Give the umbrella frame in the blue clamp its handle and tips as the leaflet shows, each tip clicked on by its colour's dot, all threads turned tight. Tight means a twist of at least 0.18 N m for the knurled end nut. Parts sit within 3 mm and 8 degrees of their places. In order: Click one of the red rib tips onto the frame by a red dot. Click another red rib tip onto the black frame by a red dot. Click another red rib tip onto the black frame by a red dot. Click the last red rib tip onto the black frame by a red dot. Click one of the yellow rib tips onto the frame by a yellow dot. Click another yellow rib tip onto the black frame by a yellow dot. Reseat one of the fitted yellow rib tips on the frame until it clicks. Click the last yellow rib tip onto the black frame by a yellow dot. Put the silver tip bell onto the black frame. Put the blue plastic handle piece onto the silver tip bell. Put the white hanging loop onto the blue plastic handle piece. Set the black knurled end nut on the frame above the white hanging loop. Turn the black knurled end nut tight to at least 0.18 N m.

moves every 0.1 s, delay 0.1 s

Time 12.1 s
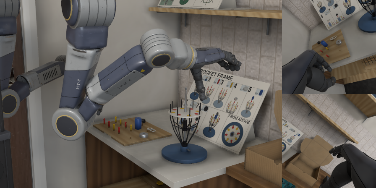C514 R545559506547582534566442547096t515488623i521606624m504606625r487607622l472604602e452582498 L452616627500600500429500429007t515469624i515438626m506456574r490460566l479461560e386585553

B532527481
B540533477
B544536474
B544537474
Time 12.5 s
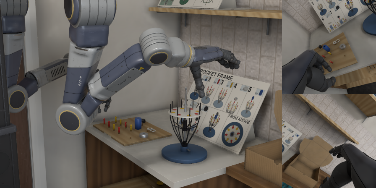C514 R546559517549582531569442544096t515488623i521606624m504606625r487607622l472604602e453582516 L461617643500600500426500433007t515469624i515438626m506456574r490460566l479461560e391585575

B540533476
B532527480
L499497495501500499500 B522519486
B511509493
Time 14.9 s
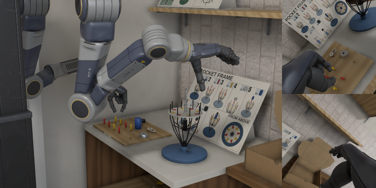C514 R549559531551582527572442539096t515488623i521606624m504606625r487607622l472604602e456582533 L472626662500600500401500488007t515469624i515438626m506456574r490460566l479461560e390583611

L500521499500514500500
L499520500500513500500
L499517499500510500500
L500512499500508500500
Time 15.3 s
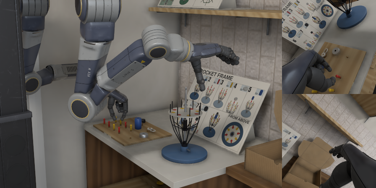C514 R549559531551582527572442539096t515488623i521606624m504606625r487607622l472604602e456582534 L472636662500600500400500509007t515469624i515438626m506456574r490460566l479461560e388581618

L500505499
hold
L499500499
hold
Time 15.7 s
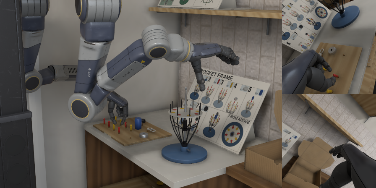C514 R549559531551582527572442539096t515488623i521606624m504606625r487607622l472604602e456582534 L472638662500600500401500513007t515469624i515438626m506456574r490460566l479461560e388580620

L499501499
L500506500
L500512500
L500514500
L500514499t500497500i501504500
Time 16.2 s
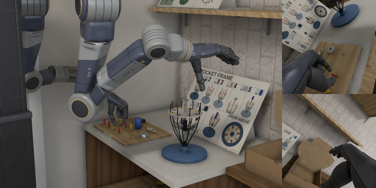C514 R549559531551582527572442539096t515488623i521606624m504606625r487607622l472604602e456582534 L473641662500600500401500513007t515469624i515438626m506456574r490460566l479461560e389580620

L500509499t500496500i501505500
Li501506500
Lt499496500i500506500
L499499500i500505500
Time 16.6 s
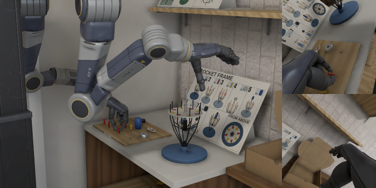C514 R549559531551582527572442539096t515488623i521606624m504606625r487607622l472604602e456582534 L473645662500600500401500513001t515466624i516443626m506456574r490460566l479461560e390580620

Lt500496500i500501499
Lt501497499i501506498
L499499500t501492497i502511496m500500497r500500498l500500498
L499492499t502488495i503517494r500500497l501500497
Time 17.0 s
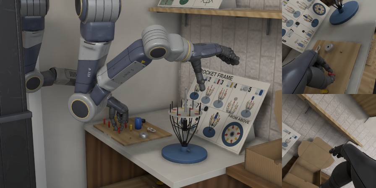C514 R549559531551582527572442539096t515488623i521606624m504606625r487607622l472604602e456582534 L473645662500600500401500513000t515464624i516444626m506456574r490460566l479461560e390580620

L500483499m500500497
L501470497500499500500t501487496m500500497r500500497l501499497e495499500
L505460493500498500500m500500497r500500497e495499500
L514460483500497500500m500500497l500500498e500501497
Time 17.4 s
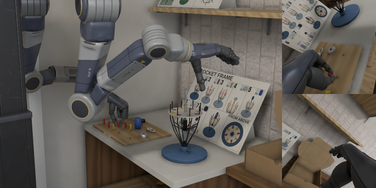C514 R549559531551582527572442539096t515488623i521606624m504606625r487607622l472604602e456582534 L474633661500600500401500511000t514464624i517447626m506456570r490460562l479460556e388580619

L523466473500496500500t503487496m500500497r500500497l500500498e506503496
L528471467500496500500e509503497
R500500499 L530475465500496500500m500500497r500499497l500499498e511502500
L531477464500496500500e512500505
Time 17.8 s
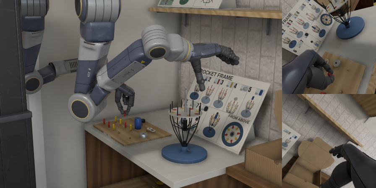C514 R549559531551582527572442539096t515488623i521606624m504606625r487607622l472604602e456582533 L483621650500600500400500506000t514463624i517447626m506456567r490460559l479460554e392581618

L530477465500495500500t504487495m500500497r500499498l500499498e514499510
L530476466500495499500e517497515
L530476465500495499500
L530477465499495500500m500499499r499499499l500499499
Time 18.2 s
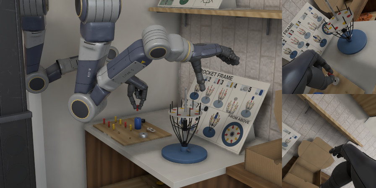C514 R549559531551582527572442539096t515488623i521606624m504606625r487607622l472604602e456582533 L499610634500600501400500498000t515463624i517447626m506456564r490459557l478459552e399580624

L530477465499495500500
L531477465500495500500
L531477464500496499500r500498499
L531477465500496499500
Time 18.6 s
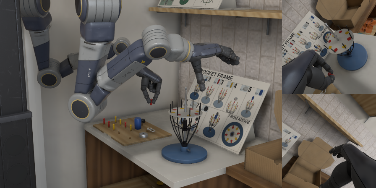C514 R550559531551582527572442539096t515488623i521606624m504606625r487607622l472604602e456582533 L510601620499600500400500492000t515463623i517447626m506455563r490458556l478458551e415575632

L532478467500495500500e547481511
L536481470500495500500e550478506
L540485473500495499500e549477499
L544490478500495499500
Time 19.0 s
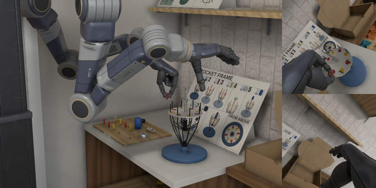C514 R550559531551582527572442539096t515488623i521606624m504606625r487607622l472604602e456582534 L526592607499600501401500485000t515463623i517447626m506455563r490457556l478458551e436566634

L547494484500495499500
L546499489499496499500
L540505492499497499500
L523511496500498499500
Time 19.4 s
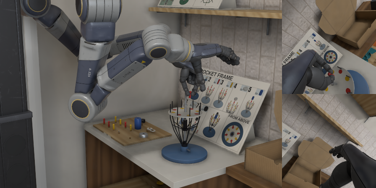C514 R550560530551582527572442539096t515488623i521606624m504606625r487607622l472604602e456581534 L546591600500600500402500478000t515463623i517447626m506455563r490457556l478458551e453557628

L507514500
L498511502
L497504501500500500500
hold
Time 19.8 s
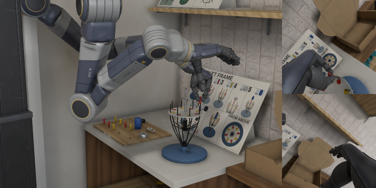C514 R550559530551582527572442539096t515488623i521606624m504606625r487607622l472604602e456582534 L550596600500600500403500477000t515463623i517447626m506455563r490457556l478458551e454557627

Lt505487496i502513495
hold
hold
L498499501
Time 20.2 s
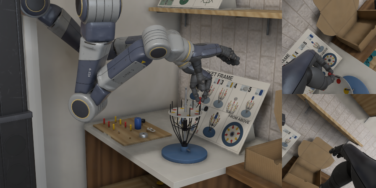C514 R550560530551582527572442539096t515488623i521606624m504606625r487607622l472604602e456582534 L550596600500600500403500477000t516463624i518446626m506455563r490457556l478458551e454557627

hold
L498500501
hold
hold
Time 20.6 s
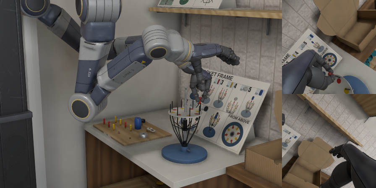C514 R550559530551582527572442539096t515488623i521606624m504606625r487607622l472604602e456582534 L550596600500600500403500477000t517463624i518446626m506455563r490457556l478458551e453557627

hold
L498502498
L498504497
L498505498
L498504499
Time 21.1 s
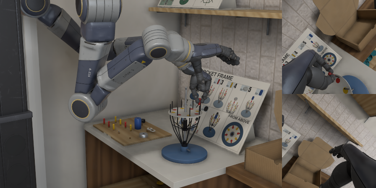C514 R550559530551582527572442539096t515488623i521606624m504606625r487607622l472604602e456582534 L550597599500600500403500477000t517463624i518446626m506455563r490457556l478458551e453558626

L498505500
L498506500
L498506501
hold
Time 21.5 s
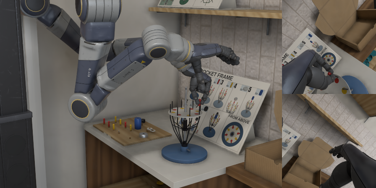C514 R549559530551582527572442539096t515488623i521606624m504606625r487607622l472604602e456581534 L550598599500600500403500477000t518463624i518447626m506455563r490457556l478458551e453558626

Lt498490497i501511495
hold
Lt497500502i499499501m500502511r500503510l501503509
Lt498499501
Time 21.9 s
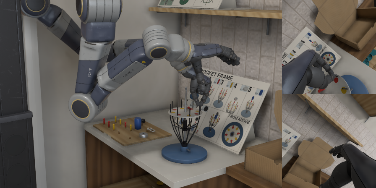C514 R550560531551582527572443539096t515488623i521606624m504606625r487607622l472604602e456582534 L550599599500600500403500477000t517460623i517450625m506455563r490457556l478458551e453558626

L499499499t499497500
L499499499t500496498i501506498m500499503l500500502
Lt500490497i502511496m500499499r500500499l500499498
Lt500495499i501506498m500500497r500500497l501500497
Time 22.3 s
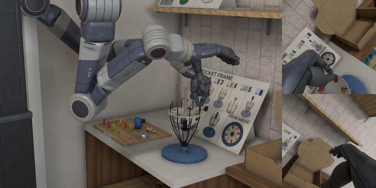C514 R550559530551582527572442539096t515488623i521606624m504606625r487607622l472604602e456582534 L550599599500600500403500477000t516460624i517449626m506457574r490460565l479461560e453558626

Ll501500497
Lm500500497r500500497l500500498
L499493500t500496498m500500497r500499498l500499498
L499486500r500499498
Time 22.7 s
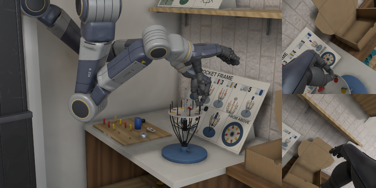C514 R550559530551582527572442539096t515488623i521606624m504606625r487607622l472604602e456582534 L550599599500600500403500477000t516460625i517448626m506456570r490460562l479461556e453558626

L499486500i501505498
hold
Lt500496499i501504499
hold
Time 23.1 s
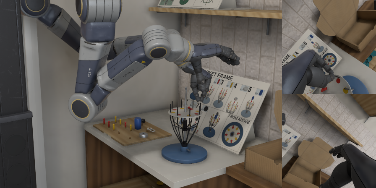C514 R550559530551582527572442539096t515488623i521606624m504606625r487607622l472604602e456582534 L550595599500600500403500477000t516460624i517449625m506457568r490459561l479460555e454557626

Lt499498499i500502499
Lt499508501i498489502m500500501
Lt499527503i497467503m500500502r500500501l500500501
Lt499538501i498452500m500500505r500500502l500500502
